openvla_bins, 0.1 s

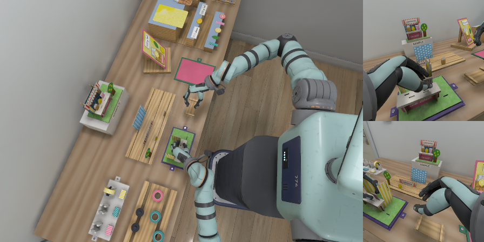R 45 -70 902, -20 80 56, -95 -29 8, 21, tips 13 23 104, 18 56 105, 3 56 105. L -1 100 902, 8 -37 93, 96 29 3, 13, tips 12 -27 105, 17 -53 106, 3 -53 105. Base. Camera 1809, 0 -28 -96

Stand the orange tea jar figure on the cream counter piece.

128 128 128 128 128 128 68 128 128 128 128 128 128 128 128 128 128 128 128 128 128 128 50 128 128 128 128 128 128 128 128 128 128 128 128
